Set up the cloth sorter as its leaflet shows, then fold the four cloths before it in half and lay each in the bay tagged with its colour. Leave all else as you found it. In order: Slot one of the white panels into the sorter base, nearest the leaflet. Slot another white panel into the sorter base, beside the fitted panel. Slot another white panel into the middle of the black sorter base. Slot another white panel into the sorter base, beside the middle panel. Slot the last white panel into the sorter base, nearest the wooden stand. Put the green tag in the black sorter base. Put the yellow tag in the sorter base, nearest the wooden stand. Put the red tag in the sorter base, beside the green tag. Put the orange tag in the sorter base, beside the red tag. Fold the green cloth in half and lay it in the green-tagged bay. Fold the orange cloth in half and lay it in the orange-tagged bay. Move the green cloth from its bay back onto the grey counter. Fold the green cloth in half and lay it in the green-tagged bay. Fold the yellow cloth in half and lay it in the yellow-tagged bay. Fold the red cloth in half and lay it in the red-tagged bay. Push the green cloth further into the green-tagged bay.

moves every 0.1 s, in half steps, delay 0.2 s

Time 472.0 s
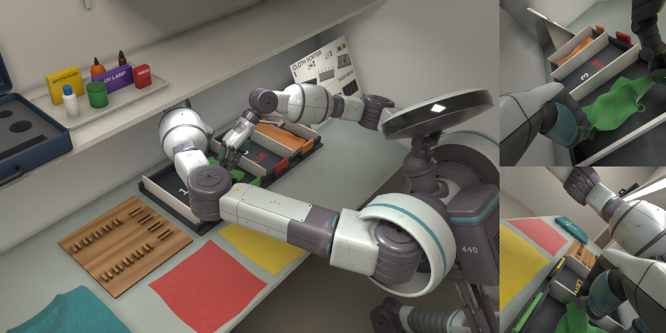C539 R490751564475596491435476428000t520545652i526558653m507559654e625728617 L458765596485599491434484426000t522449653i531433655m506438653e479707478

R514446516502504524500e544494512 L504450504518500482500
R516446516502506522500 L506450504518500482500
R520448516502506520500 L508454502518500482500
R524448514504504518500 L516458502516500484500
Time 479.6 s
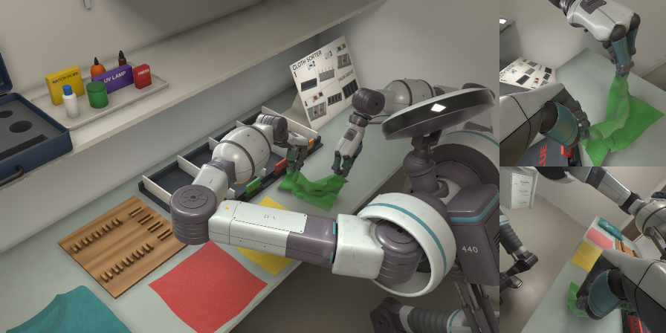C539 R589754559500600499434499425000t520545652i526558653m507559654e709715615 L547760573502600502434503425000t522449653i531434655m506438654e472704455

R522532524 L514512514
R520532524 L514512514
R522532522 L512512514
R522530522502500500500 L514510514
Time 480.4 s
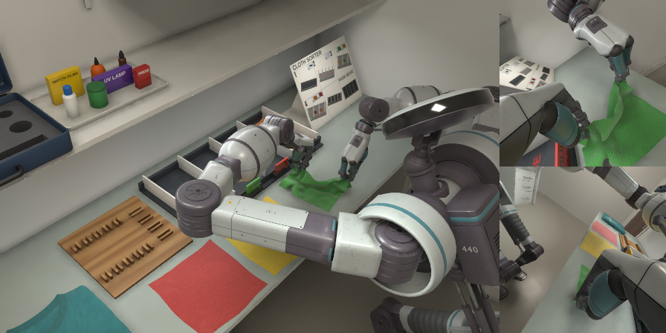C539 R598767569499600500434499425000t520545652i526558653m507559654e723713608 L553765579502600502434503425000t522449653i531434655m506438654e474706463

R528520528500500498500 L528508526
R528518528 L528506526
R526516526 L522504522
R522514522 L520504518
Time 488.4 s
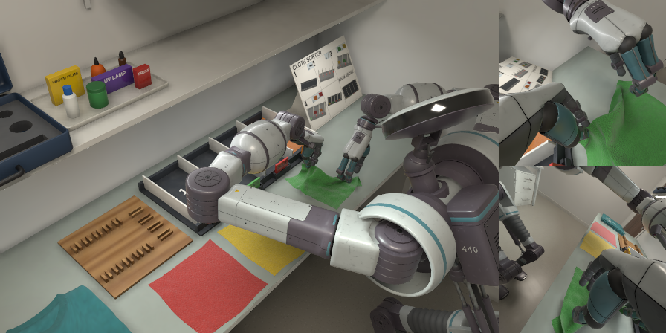C539 R599764570499600499434499425045t521525653i530591655m506591654e725711607 L562768589502600502434503425000t522449653i531434655m506438654e479707477

hold
hold
Rt500496500i500504500m500504500
Rt500493500i500507500m500507500
Rt500490500i500510500m500510500
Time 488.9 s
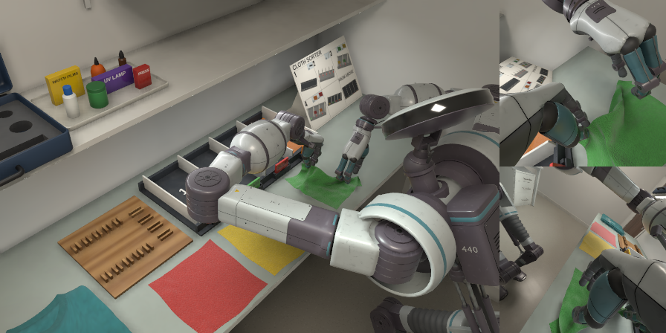C539 R598764570499600499434499425045t521525653i530591655m506591654e724712608 L562768589502600502434503425000t522449653i531434655m506438654e479707477

Rt500489500i500511500m500511500
Rt500488500i500511500m500511500
Rt500488500i500511500m500511500
Rt500488500i500511500m500511500
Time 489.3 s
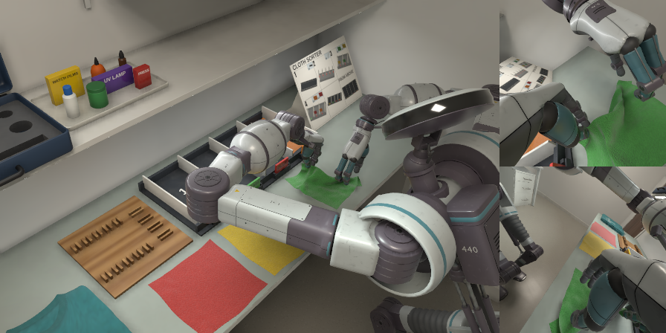C539 R598764570499600499434499425064t521516653i530601655m506601655e724712608 L562768589502600502434503425000t522449653i531434655m506438654e479707477

Rt500489500i500511500m500511500
Rt500489500i500511500m500511500
Rt501490500m500511500
Rt501489499i500506500m500511500
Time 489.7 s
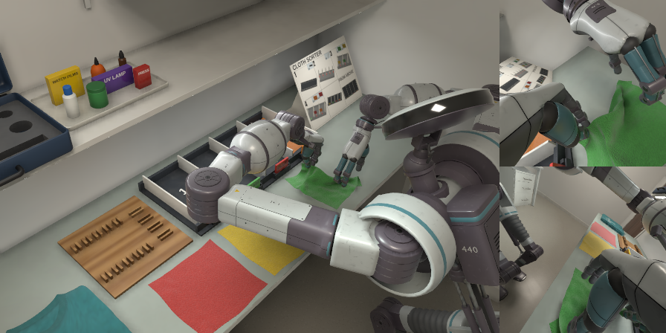C539 R598764570499600499434499425093t521501653i530615655m506615655e724712608 L562768589502600502434503425000t522449653i531434655m506438654e479707477

Rt501492499i500504500m500509500
Rt500495499i500505500
Ri500505499
hold
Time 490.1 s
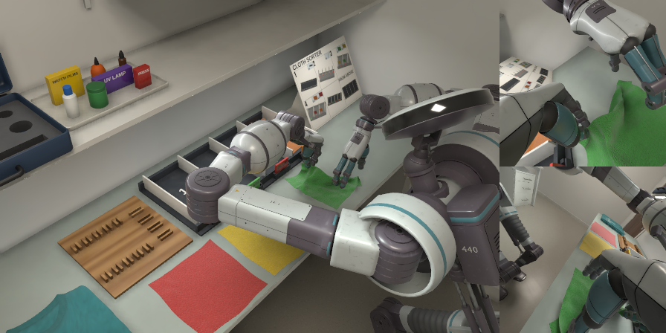C539 R598764570499600499434499425118t522488652i530625655m505628655e724712608 L562768589502600502434503425000t522449653i531434655m506438654e479707477

hold
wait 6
R500500498498500500500
R500502494498500502500
R500504490498500502500
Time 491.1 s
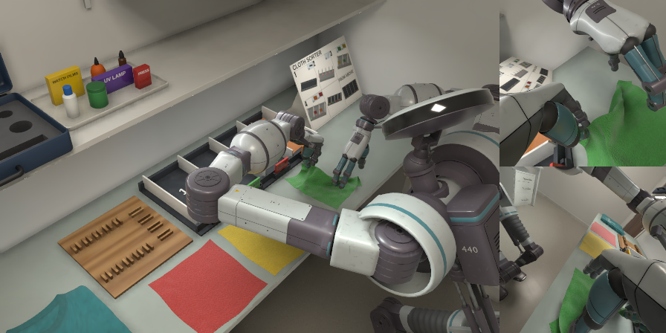C539 R598764570499600499434499425119t522486652i530630654m505630655e724712608 L562768589502600502434503425000t522449653i531434655m506438654e479707477

R500506486498500502500
R498508484496500504500
R498510480494500504500
R500512480494500504500
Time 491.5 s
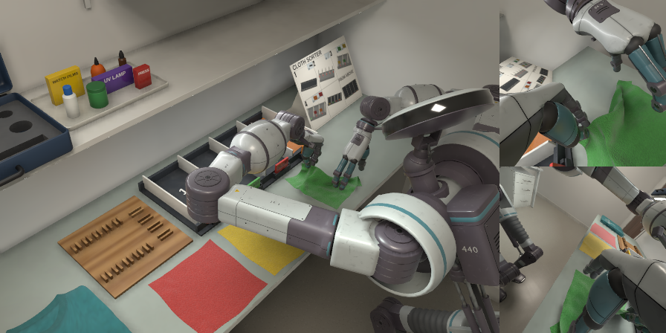C539 R598765568498600498434497425119t522486652i530630654m505630655e724712607 L562768589502600502434503425000t522449653i531434655m506438654e479707477

R500514480496500504500
R500518484496500504500
R500522488
R500522492498500502500
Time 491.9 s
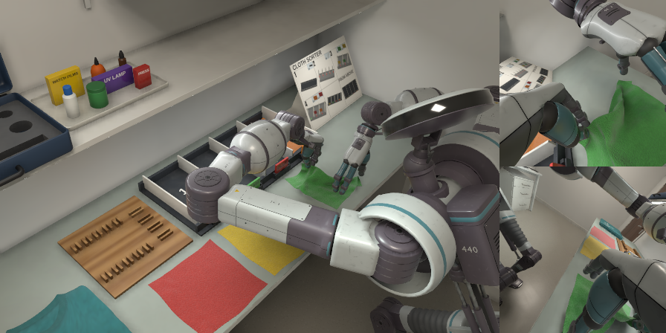C539 R597768563495600494434492425119t522486652i530630654m505630655e725712607 L562768589502600502434503425000t522449653i531434655m506438654e479707477

R500520496
R500516500
R500512502
R500506500
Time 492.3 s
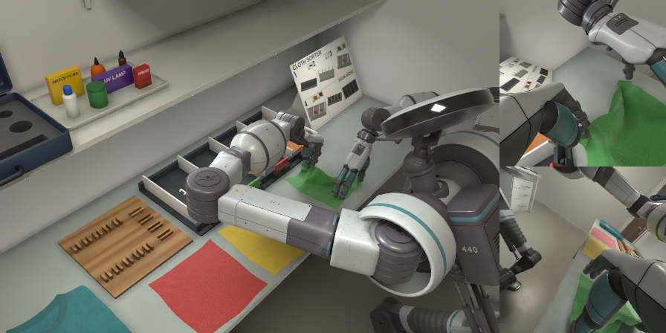C539 R597772561494599492434490426119t522486652i530630654m505630655e726713606 L562768589502600502434503425000t522449653i531434655m506438654e479707477

hold
hold
R500502500
R500508500
R502514500
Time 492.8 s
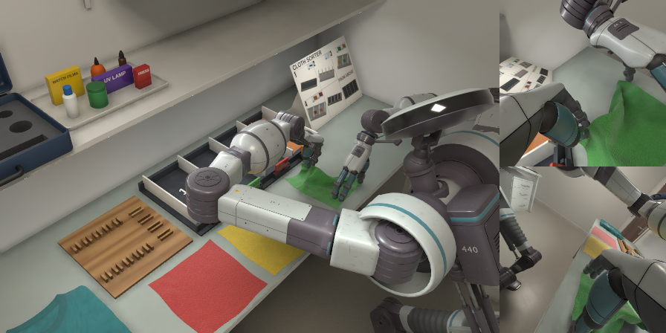C539 R597774561494599492434490426119t522486652i530630654m505630655e726714606 L562768589502600502434503425000t522449653i531434655m506438654e479707477

R502516500
R502516500
R502510500
hold
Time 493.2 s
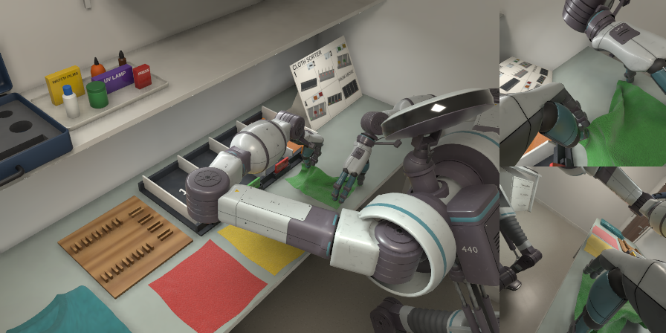C539 R598776561494599492434490426119t522486652i530630654m505630655e726714606 L562768589502600502434503425000t522449653i531434655m506438654e479707477

hold
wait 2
R502502502
R506502506
R510504512
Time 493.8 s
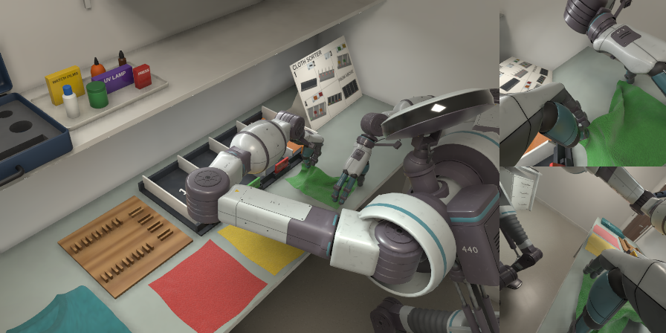C539 R598777561494600493434491426119t521486652i530630654m505630655e726715606 L562768589502600502434503425000t522449653i531434655m506438654e479707477

R514504514
R516504518t501497499
R518504522t501495499
R520504522t501494498
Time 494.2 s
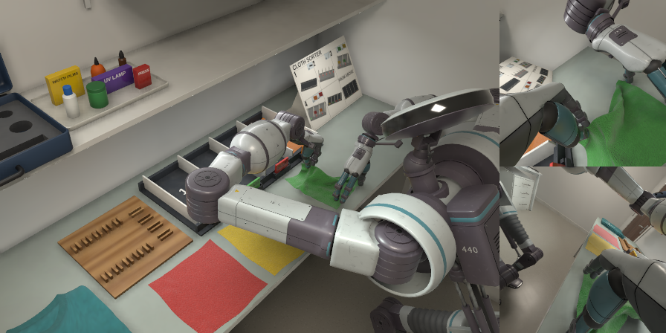C539 R599777563494600493434491425119t521490653i530630654m505630655e728713605 L562768589502600502434503425000t522449653i531434655m506438654e479707477

R520504522t501493498
R520504522
R520502522t500495498
R518502522t500495498
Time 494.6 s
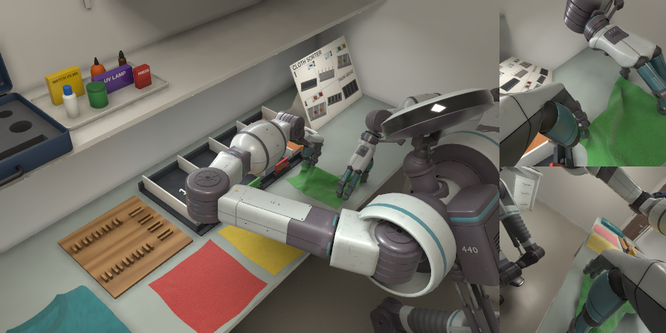C539 R603777567494600493434491425119t522487652i530630654m505630655e732711603 L562768589502600502434503425000t522449653i531434655m506438654e479707477

R518504522
R516502520
R514500516t500501501
R510500512t500503501
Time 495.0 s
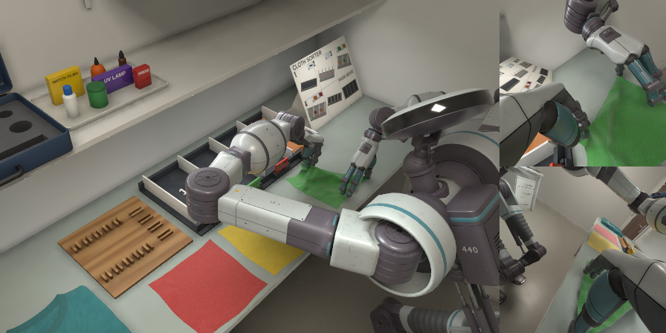C539 R607777572494600493434490426119t522483650i530630654m505630655e735708600 L562768589502600502434503425000t522449653i531434655m506438654e479707477

R508500508t500503501
hold
Rt499501500
hold
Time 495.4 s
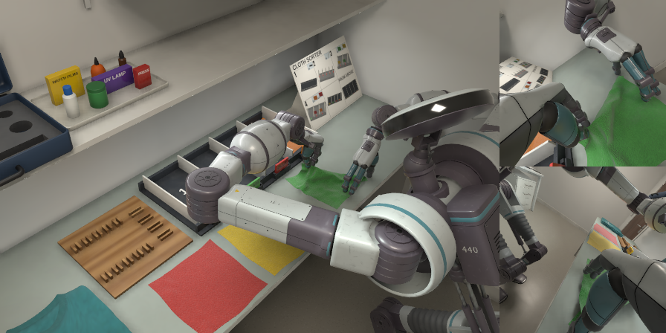C539 R609777574494599492434490426119t522486652i530630654m505630655e737707599 L562768589502600502434503425000t522449653i531434655m506438654e479707477

Rt499499500
Rt500499500
hold
hold
hold
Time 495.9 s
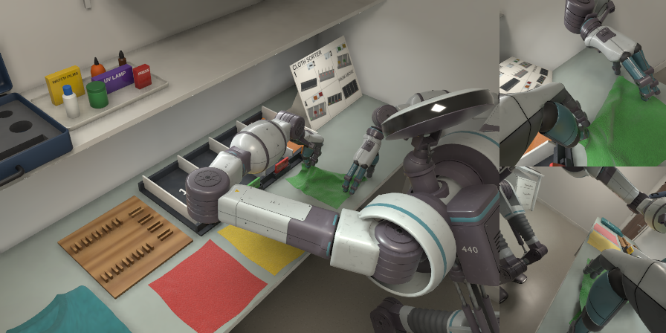C539 R609777574494600492434490426119t521487652i530630654m505630655e737707599 L562768589502600502434503425000t522449653i531434655m506438654e479707477

Rt500499499
hold
Rt500498499
hold
Rt500499500
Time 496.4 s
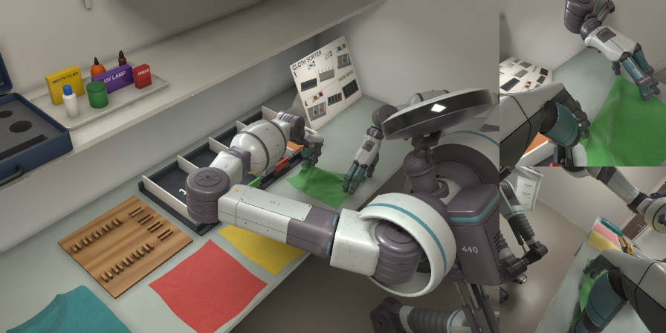C539 R609777575494600492434490426119t522487651i530630654m505630655e737707599 L562768589502600502434503425000t522449653i531434655m506438654e479707477

Rt500500499
Rt500501500
Rt500502500
Rt500503501
Rt501504501
Rt501505501
hold
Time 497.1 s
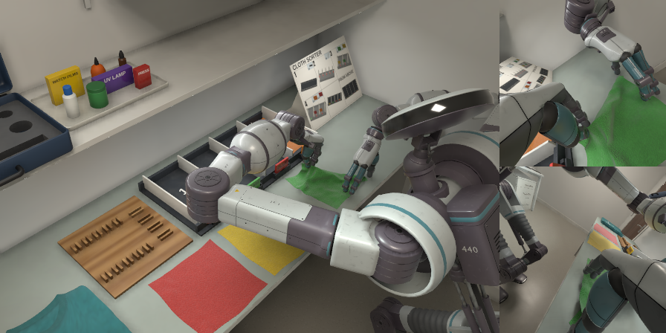C539 R609777575494600492434490426119t521487651i530630654m505630655e737707599 L562768589502600502434503425000t522449653i531434655m506438654e479707477

hold
R498496500500500500500
R496490498
R494482496502500498500t500498501
R494480496t499496500
R496488498502500498500t499496500
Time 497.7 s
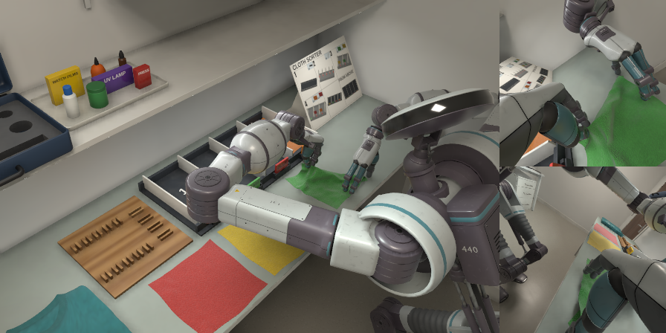C539 R609776574494600493434491425118t522491652i530630654m505630655e737707599 L562768589502600502434503425000t522449653i531434655m506438654e479707477

R498496498
Rt500499500
hold
hold
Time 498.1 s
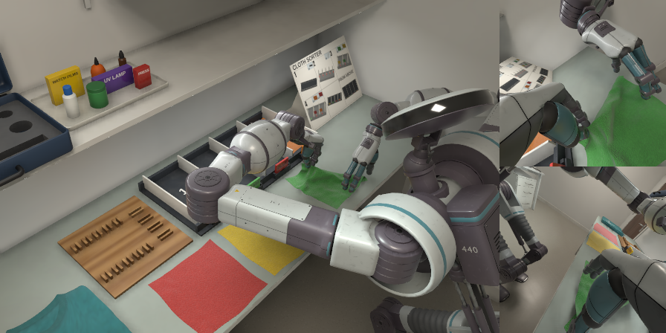C539 R608774574495600494434493425119t521487652i530630654m505630655e736707599 L562768589502600502434503425000t522449653i531434655m506438654e479707477

R492488496502500500500t500502501i500496501m500498500
R484478492504500498500t500505502i500492501m500494500
R476478486504500496500t500508501i500490501m500491500
R472486482t500510501i500490500m500489500
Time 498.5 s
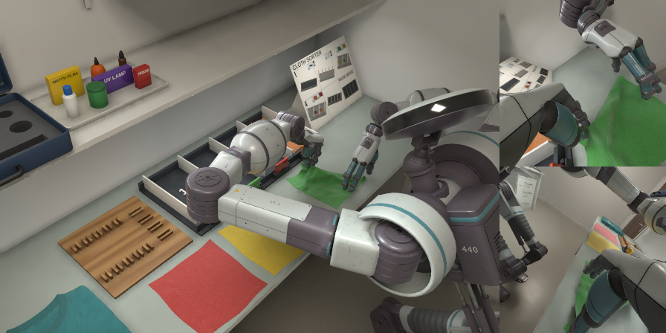C539 R608773574495600495434493425119t521487652i530629654m505630655e736707600 L562768589502600502434503425000t522449653i531434655m506438654e479707477

R468494482502500498500t500512501i500490500m500489500
R468498484t500509500i500490500m500489500
R468500482502500500500i500490500m500489500
R470500482t500501498i500496500m500495500
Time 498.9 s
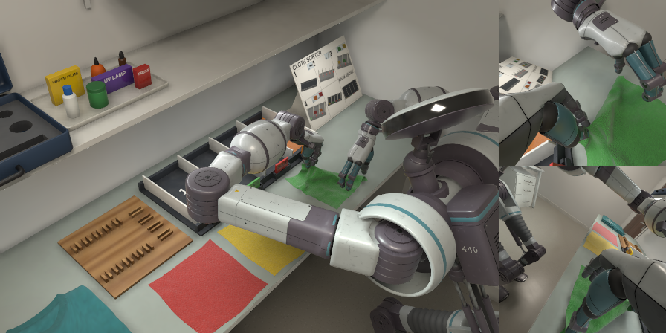C539 R602769570498600497434496425098t522497654i530615655m505618655e729711604 L562768589502600502434503425000t522449653i531434655m506438654e479707477

R472500484502500498500t500504500i500496500m500495500
R476500486t500504500m500497500e472510518
R482500490t500504500m500497500e478506512
R488500494t500503500e486500508
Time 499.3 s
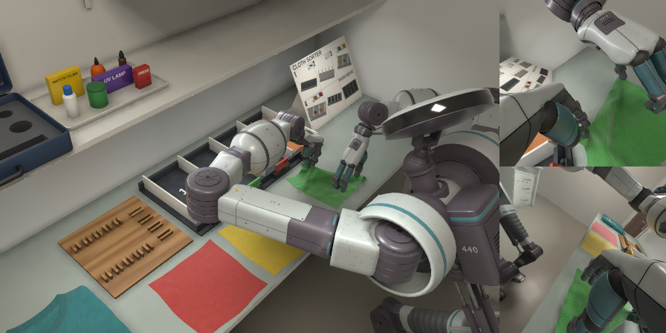C539 R596769567498600498434498425084t522503653i530607655m506609655e722715609 L562768589502600502434503425000t522449653i531434655m506438654e479707477

R494502496t500504500e492502504
R498500498t500502500i500498500m500499500
Rt500508500i500494500m500496500
Rt500501500i500501500m500499500 L500500500
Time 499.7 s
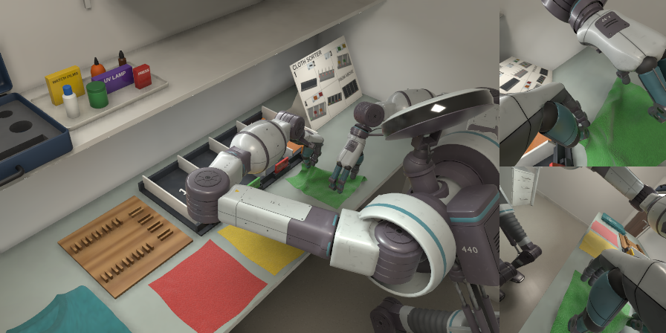C539 R593769565499600499434498425077t522508654i530605655m506606655e718716611 L562768589502600502434503425000t522449653i531434655m506438654e479707477

Ri500502500m500501500
Rt499495500i500491500m500491500
Ri501494502m499493502
Ri502494502
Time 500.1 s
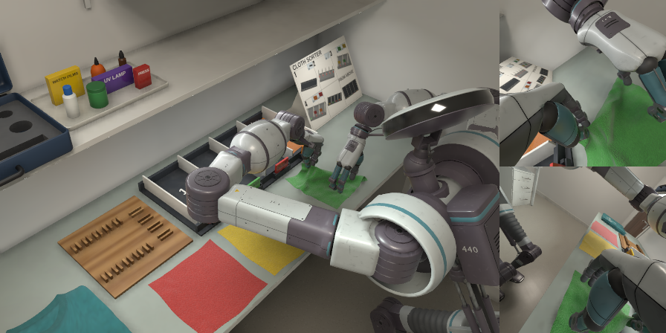C539 R593769565499600499434498425072t522512654i530604655m506604655e718716610 L562768589502600502434503425000t522449653i531434655m506438654e479707477

Ri501494501m499494502
Ri500494501m500494502
Ri500494501m500493502
Ri500494501m500492501
